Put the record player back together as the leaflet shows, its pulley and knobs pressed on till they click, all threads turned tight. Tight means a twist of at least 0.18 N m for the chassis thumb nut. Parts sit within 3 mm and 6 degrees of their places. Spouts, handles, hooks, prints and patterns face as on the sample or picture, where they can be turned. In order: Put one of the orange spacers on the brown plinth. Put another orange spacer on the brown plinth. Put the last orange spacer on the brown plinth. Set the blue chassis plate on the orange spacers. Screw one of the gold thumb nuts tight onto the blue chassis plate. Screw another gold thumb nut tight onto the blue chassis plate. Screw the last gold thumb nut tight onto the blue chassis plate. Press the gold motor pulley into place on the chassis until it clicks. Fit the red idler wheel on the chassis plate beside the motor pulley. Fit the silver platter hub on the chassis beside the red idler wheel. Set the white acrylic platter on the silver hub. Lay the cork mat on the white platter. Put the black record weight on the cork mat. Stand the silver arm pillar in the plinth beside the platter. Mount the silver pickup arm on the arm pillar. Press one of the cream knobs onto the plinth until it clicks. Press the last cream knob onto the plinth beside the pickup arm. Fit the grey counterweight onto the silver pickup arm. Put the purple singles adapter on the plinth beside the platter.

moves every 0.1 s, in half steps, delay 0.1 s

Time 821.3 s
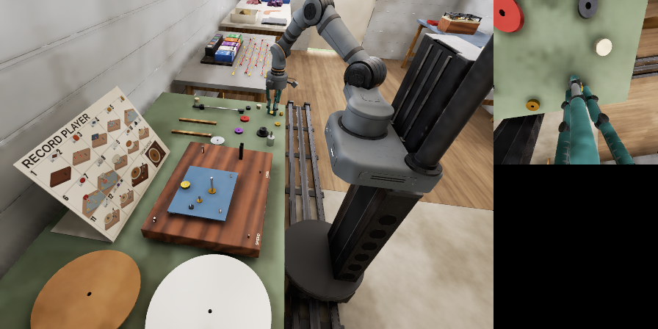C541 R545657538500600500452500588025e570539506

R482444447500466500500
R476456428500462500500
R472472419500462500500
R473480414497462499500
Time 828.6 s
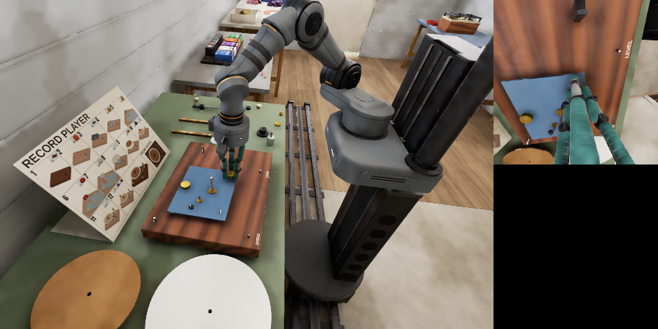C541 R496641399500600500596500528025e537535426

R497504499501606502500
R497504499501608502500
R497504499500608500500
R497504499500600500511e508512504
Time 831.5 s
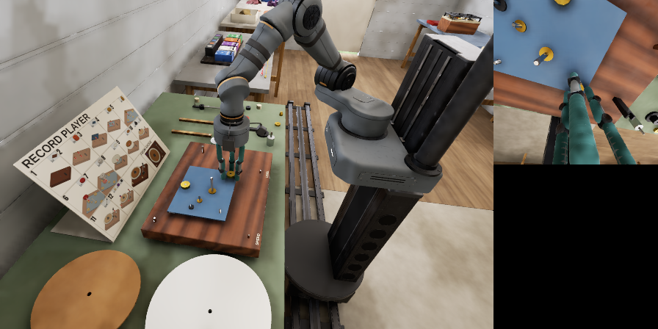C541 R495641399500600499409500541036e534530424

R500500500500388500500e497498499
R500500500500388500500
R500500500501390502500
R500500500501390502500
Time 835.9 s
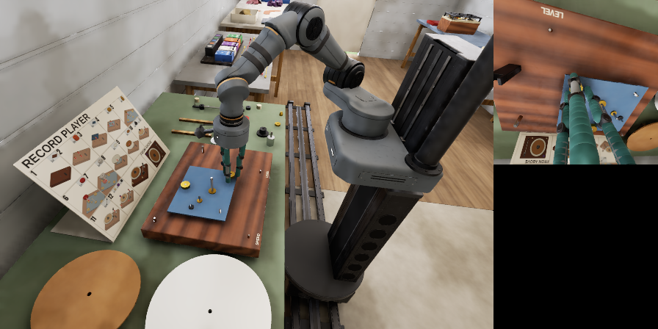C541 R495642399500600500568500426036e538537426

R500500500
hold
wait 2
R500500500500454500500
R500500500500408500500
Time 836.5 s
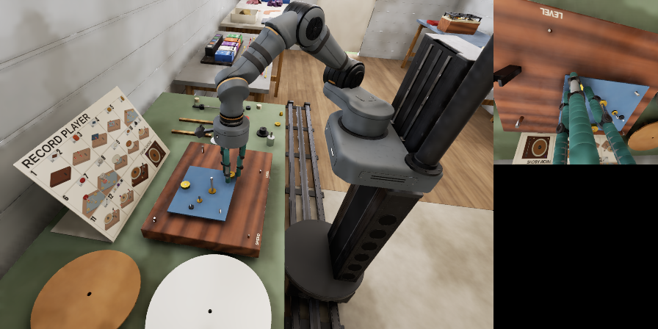C541 R495642399500600500570500429036e538537426

R500500500500390500500
R500500500500390500500e497498499
R500500500500388500500
R500500500500388500500
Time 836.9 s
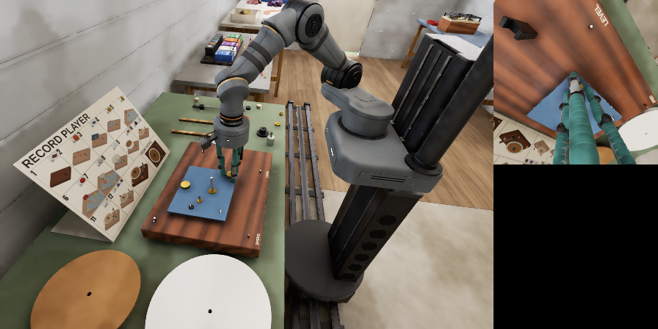C541 R495642399500600500600500502036e537535426

R500500500500388500500
R500500500500388500500
R500500500500390500500
R500500500500390500500
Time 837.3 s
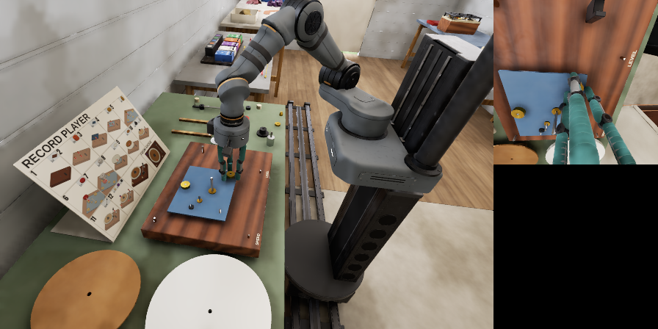C541 R495642399499600500566501575036e536533425

R500500500500388500500e497500499
R500500500500390500500
R501500502500390500500
R500500500502388499500
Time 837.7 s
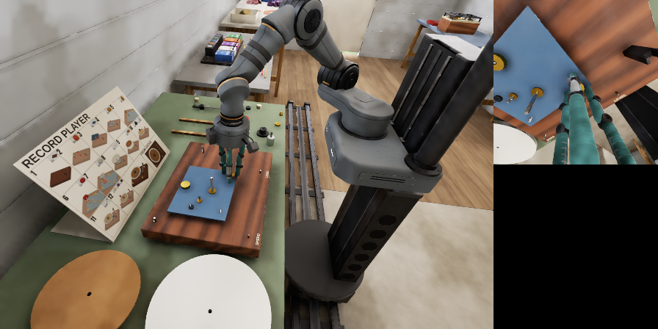C541 R495642399499600499500501600036e536533425

R499500498502388499500
R500500500500390500500
R500500500500390500500
R501500502500388500500e497498499
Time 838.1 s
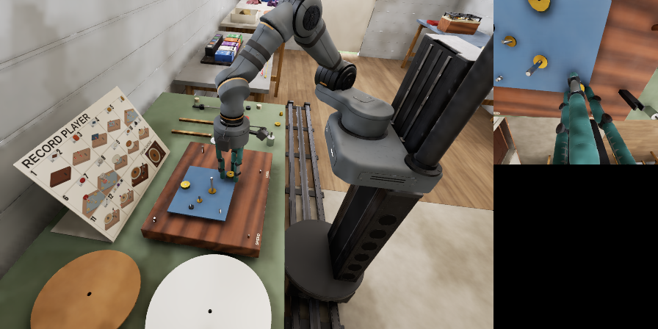C541 R495642399500600499420500559036e534531424

R500500500500388500500
R500500500500390500500
R500500500502390499500
R500500500502388499500
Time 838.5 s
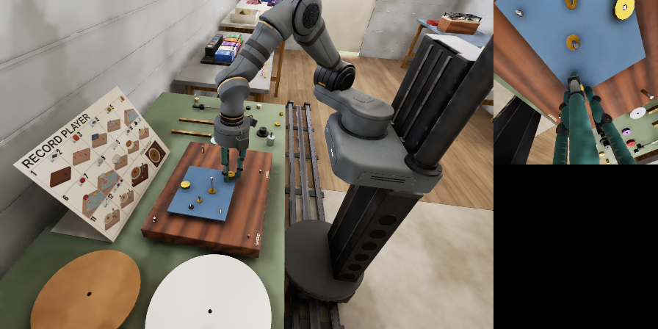C541 R495642399500600499400499491036e534530424

R500500500500388500500e501498502
R500500500500388500500
R500500500500390500500
R499500498500396500481
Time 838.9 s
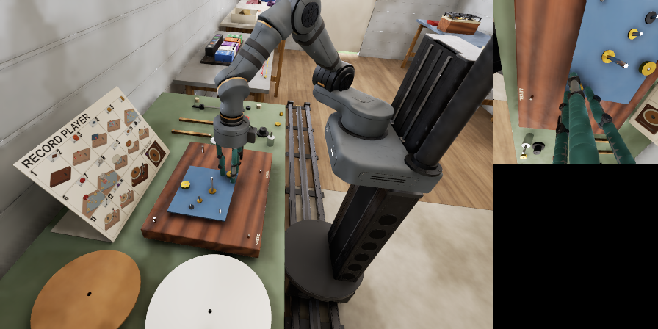C541 R496642399500600500448500414036e533529424

R500500500500432500500
R501500502500472500500
R500500500500492500500
hold
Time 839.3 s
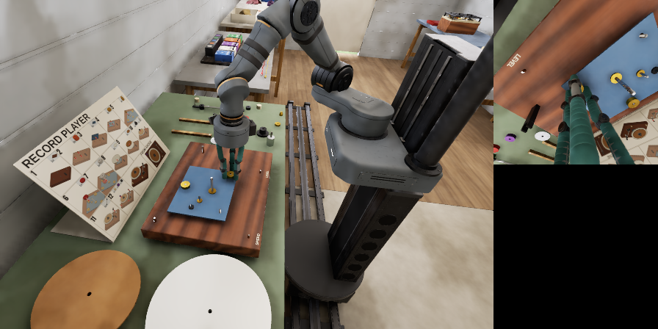C541 R496642399500600499488499401026e533529423

hold
R499500498500548500500
R499500498500594500500e506506504
R499500498500610500490
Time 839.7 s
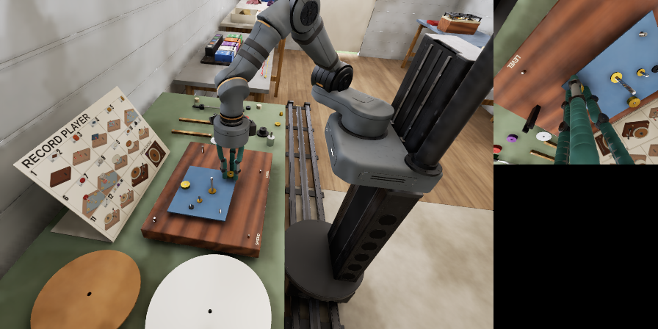C541 R496642399500600500466500406025e533529424

R499500498500612500500
R499500498500612500500
R499500498500612500500
R497500499500612500500
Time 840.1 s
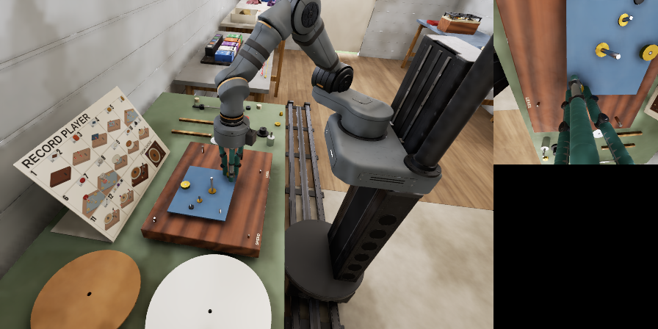C541 R496642399500600499408500461025e533530424

R497500499500612500500
R497500499500612500500
R497500499500612500500
R499500498500612500500
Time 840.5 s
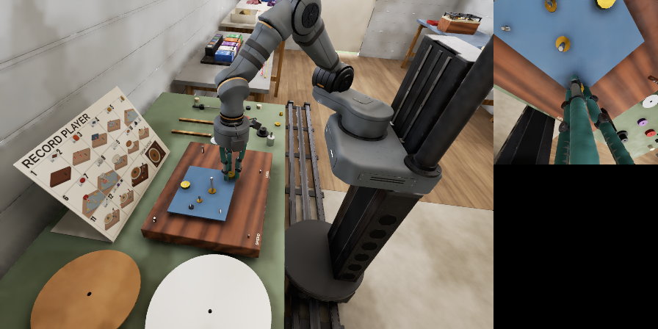C541 R496642399500600499409500542025e534530424

R499500498500612500500
R500500500500612500500
R500500500500610500500
R500500500500612500500
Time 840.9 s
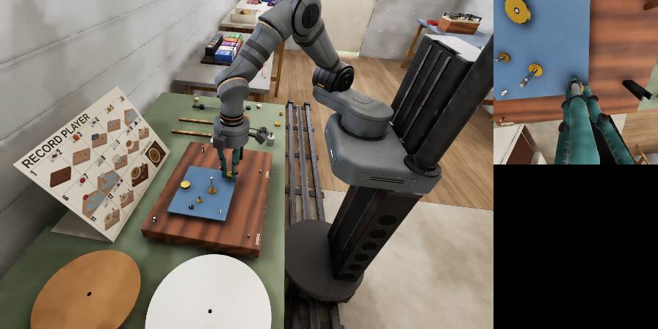C541 R495642399500600499470500595025e534530424

R500500500500612500500
R500500500500612500500
R500500500500610500500
R499500498500612500500
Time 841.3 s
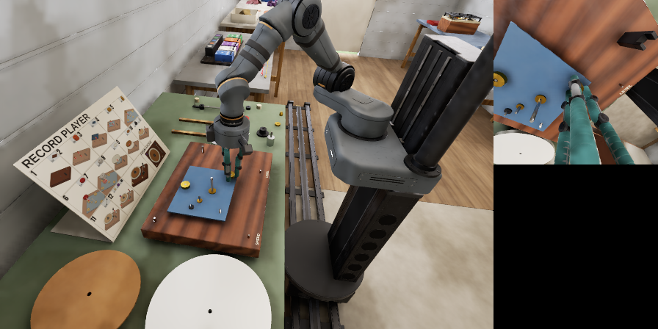C541 R495642399500600500550501587025e534531424

R499500498500612500500
R499500498500610500500
R499500498500612500500
R499500498500612500500e525538510
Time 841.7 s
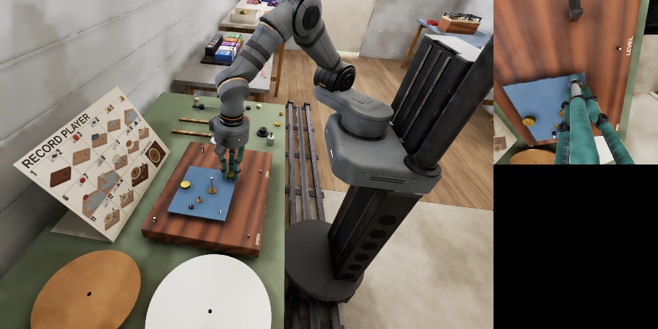C541 R495642399500600500598500522025e535531425

R499500498500610500500
R501500497498612501500
R499500498498604501511
R499500498500570500500
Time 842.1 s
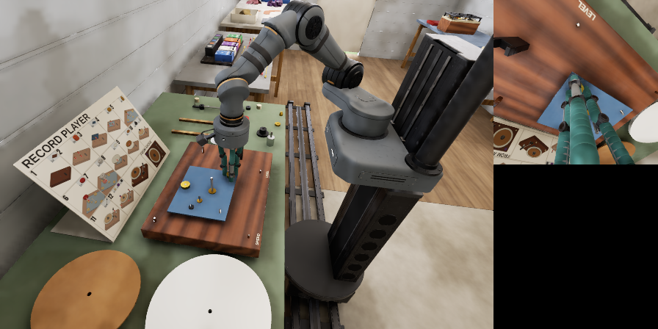C541 R495642399500600500582500443025e538537426

R499500498500530500500
R501500497500508500500
R500500500
hold
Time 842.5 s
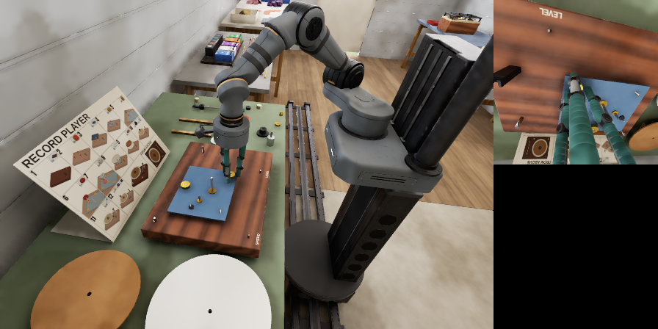C541 R495642399500600500567500426036e538537426

hold
hold
hold
R500500500500454500500
R500500500500408500500
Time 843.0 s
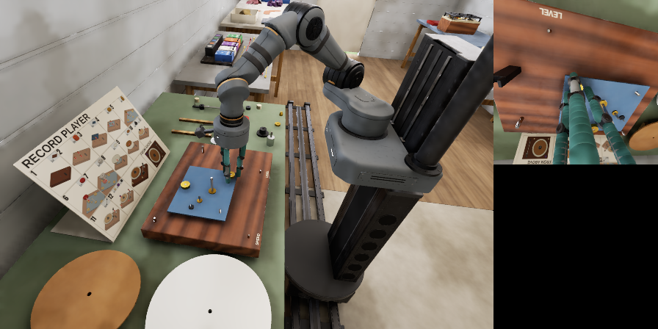C541 R495642399500600500570500429036e538537426

R500500500500388500500
R500500500500388500500e500498500
R500500500500390500500
R500500500500388500500
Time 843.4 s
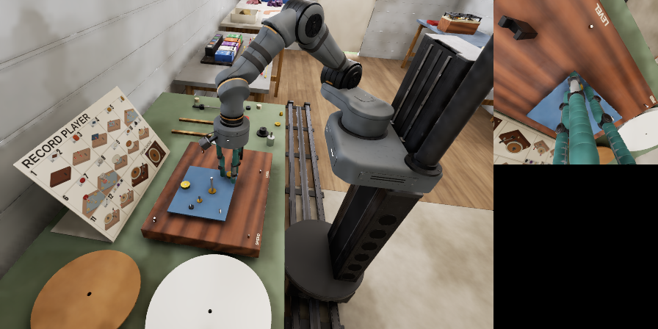C541 R495642399500600500600500502036e537536426

R497500499500388500500
R500500500500388500500
R501500502500390500500
R500498500500388500500
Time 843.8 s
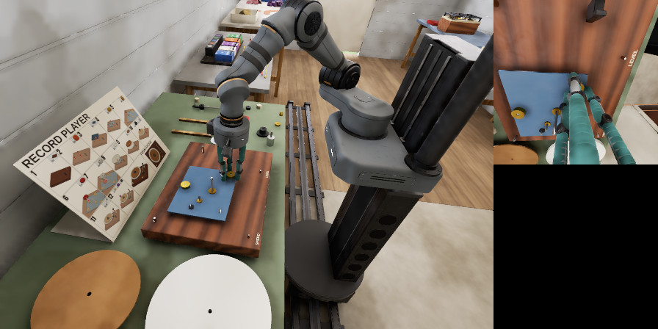C541 R495642399499600500566501575036e536533425

R500500500500388500500
R500500500502390499500e499498498
R500500500502388499500
R500500500500388500500
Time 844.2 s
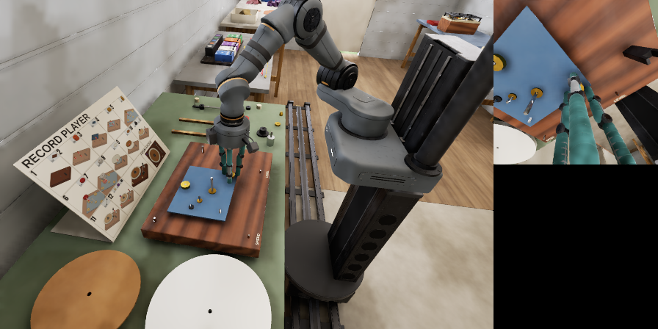C541 R495642399499600500489500599036e535532425

R499500498499388498500
R500500500500388500500
R500500500500390500500
R501500502500388500500
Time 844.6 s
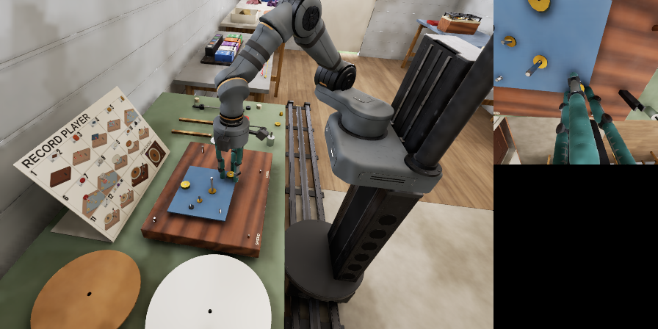C541 R495642399500600499426500567036e534531424

R500500500500390500500
R500500500500388500500
R500500500502388499500e500502500
R500500500502388499500
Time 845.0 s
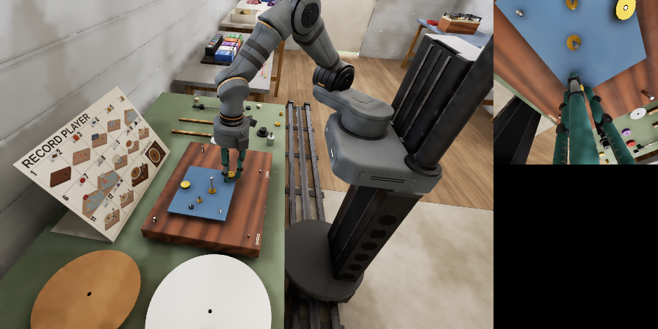C541 R495642399500600499402500480036e533530424

R502500499500390500500
R500500500500390500500
R500500500500388500500
R498500501500396500481
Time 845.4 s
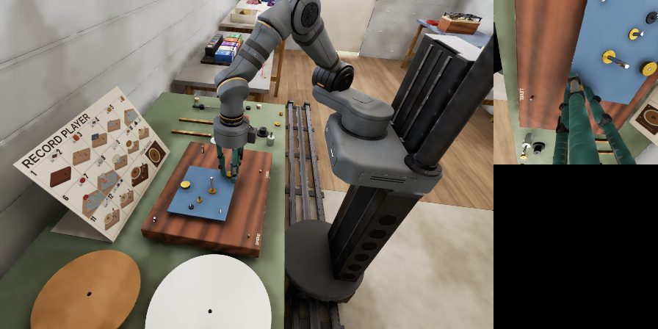C541 R495642399500600500448500415036e533529423

R500500500500430500500
R500500500500470500500
hold
hold
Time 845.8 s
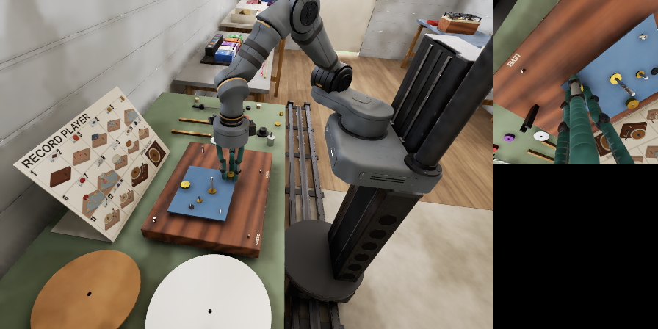C541 R496642399500600500489500401026e532529423

hold
hold
R497500499501546502500
R497500499501592502500e508506505
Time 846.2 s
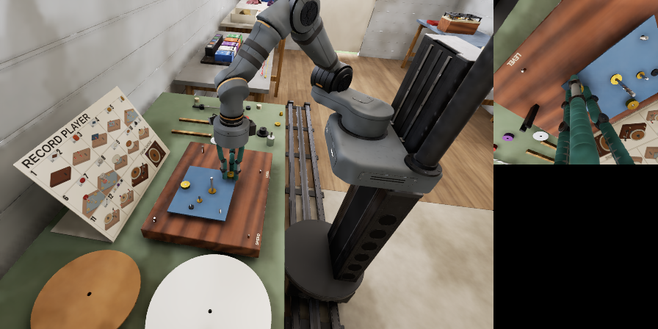C541 R496642399500600500485500401025e532529423

R497500499500610500500
R497500499500612500500
R497500499500612500500
R499500498500614500500
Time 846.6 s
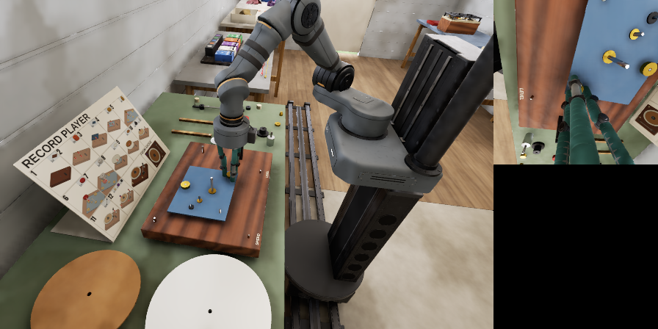C541 R496642399500600500418500442025e533530424

R500500500501614502500
R500500500500612500500
R500500500500610500500
R500500500500612500500
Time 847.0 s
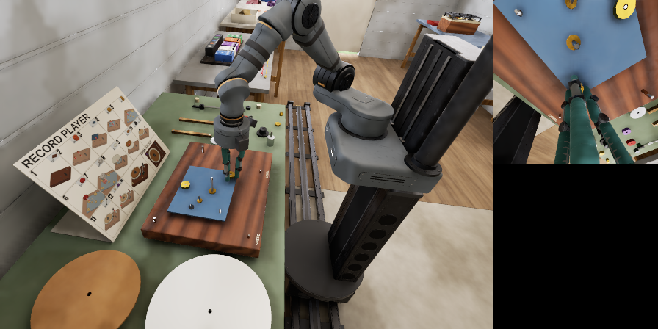C541 R495642399500600500402500522025e534530424

R500500500500612500500
R500500500500612500500
R500500500500612500500
R499500498500610500500
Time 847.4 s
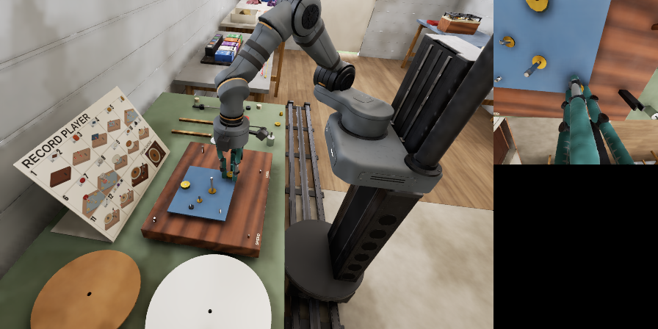C541 R495642399500600500450500587025e534531424

R499500498500612500500
R501500497500612500500
R501500497500612500500
R501500497500610500500e517522506
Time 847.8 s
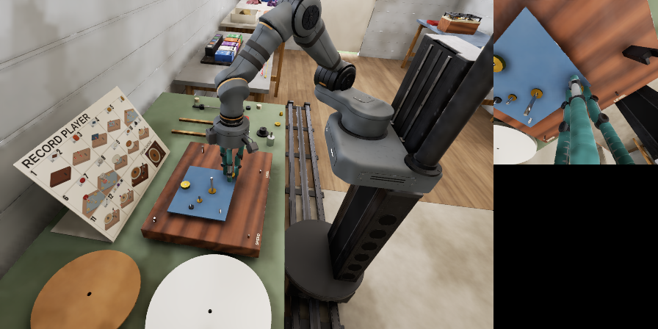C541 R495642399500600500521500598025e534531424

R499500498500610500500
R501500497500612500500
R499500498500614500500
R499500498500612500500
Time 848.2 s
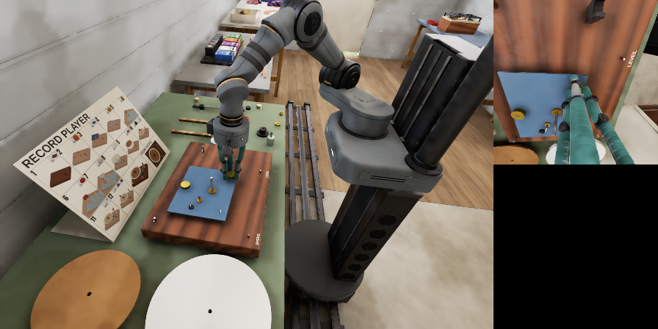C541 R495642399500600500586500551025e536534425

R499500498501610502500
R499500496501612502500e511510502
R499500496500612500500
R499500496500604500511
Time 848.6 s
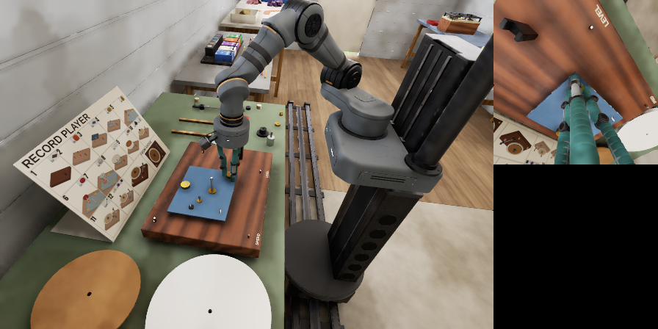C541 R496642399500600500592500461025e537537426

R499500496500568500500
R499500498500530500500
hold
hold
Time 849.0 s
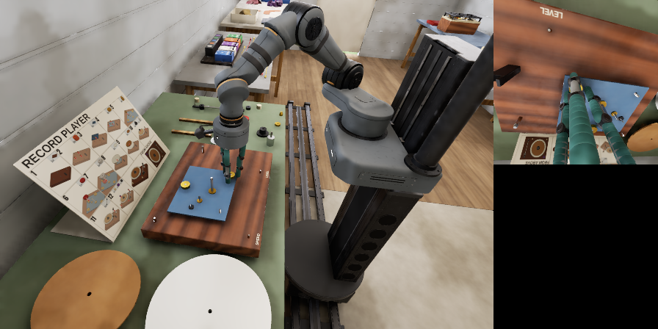C541 R495642399500600500568500426036e538537426

hold
hold
hold
hold
R500500500500454500500
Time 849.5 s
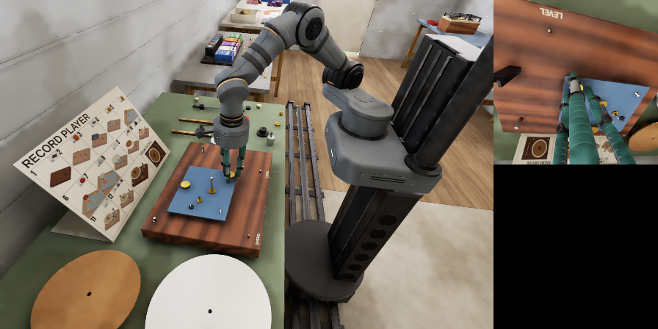C541 R495642399500600500568500427036e538537426

R500500500500408500500
R500500500500390500500
R500500500500388500500
R500500500500390500500e503498501
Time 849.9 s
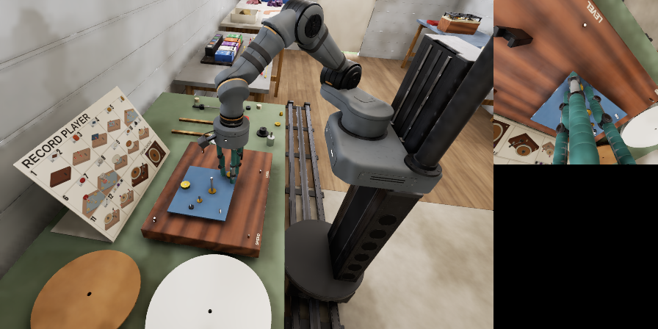C541 R496642399500600500600500492036e537535425

R500500500500388500500
R500500500500388500500
R499500498500388500500
R500500500500388500500
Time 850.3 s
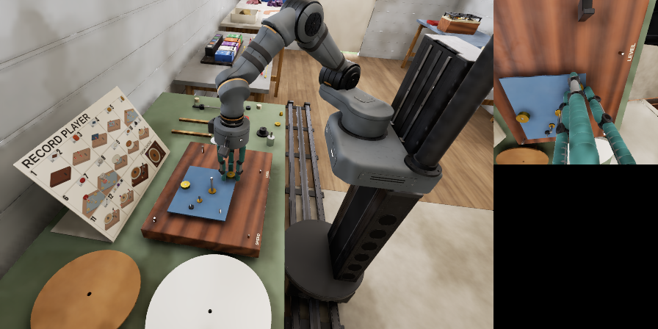C541 R495642399499600500573500568036e536534425

R501500502499388498500
R500500500500390500500
R500500500500390500500
R500500500500388500500
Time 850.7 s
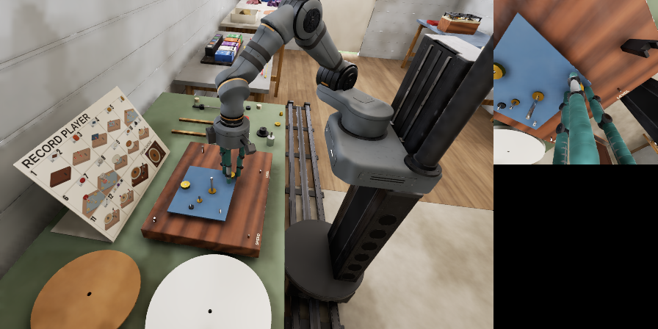C541 R495642399499600499499501600036e535532425

R500500500500388500500e497498499
R500500500500390500500
R500500500500390500500
R500500500500388500500
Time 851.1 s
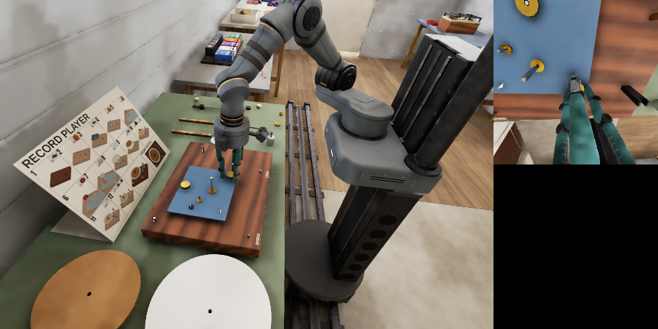C541 R496642399500600499426500567036e534531425

R500500500500390500500
R500500500502388499500
R500500500502388499500e497500499
R500500500500390500500
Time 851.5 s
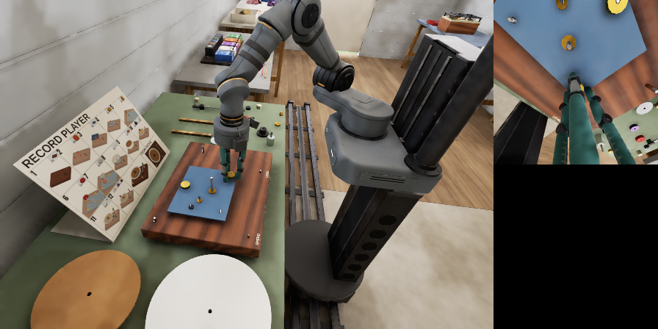C541 R495642399500600500400500491036e534530424

R501500502500388500500
R500500500500388500500
R499500498500390500500
R499500498500390500500
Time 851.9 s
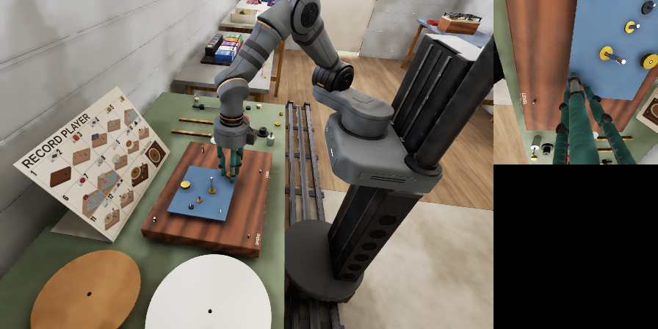C541 R495642399500600499439500421036e533529423

R500500500500394500481
R501500502500430500500e503502503
R498500501501472502500
hold
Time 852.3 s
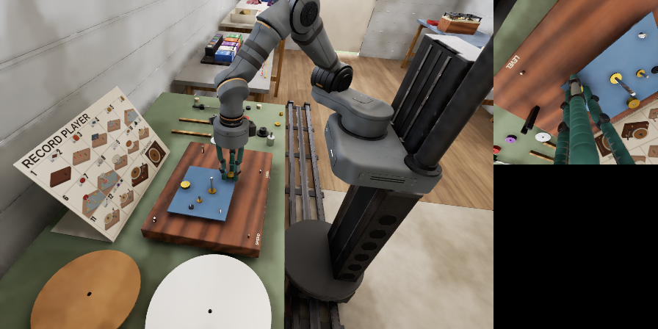C541 R496642399500600500487500401026e533529423

R499500498500498500500
hold
hold
R497500499500546500500
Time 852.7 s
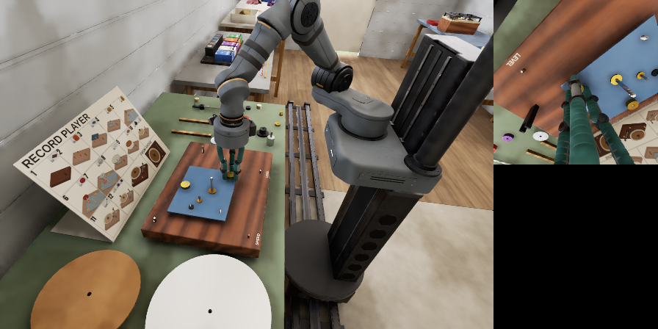C541 R496642399500600500488500401025e533529423

R497500499500590500500
R498500501500608500500
R500500500500610500500
R500500500500610500500
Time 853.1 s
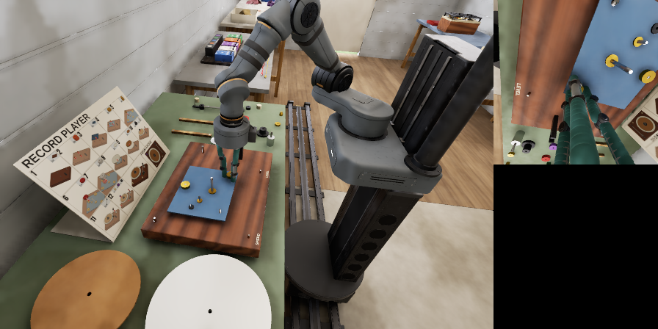C541 R495642399500600500426500433025e533530423

R500500500500610500500
R500500500500608500500
R500500500500608500500
R500500500500610500500
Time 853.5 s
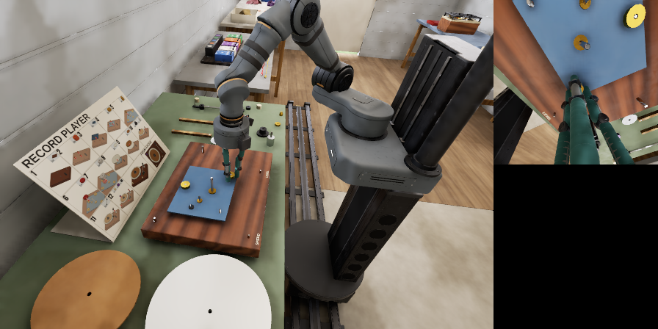C541 R495642399500600499400500508025e533530424

R500500500500608500500
R500500500500608500500
R500500500500608500500
R501500497500608500500
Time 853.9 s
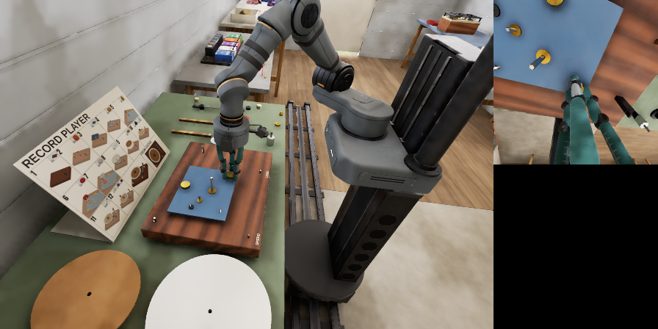C541 R495642399500600499437500577025e533530424

R501500497500610500500
R501500497500608500490
R501500497500608500500
R501500497500610500500
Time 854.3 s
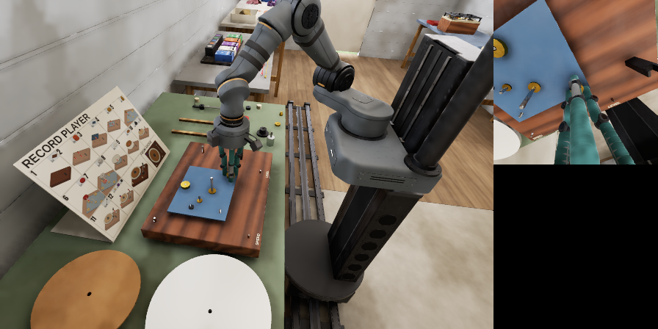C541 R495642399500600500512500599025e534531424

R499500498500610500500
R499500498500608500500
R499500498500608500500
R499500496500608500500
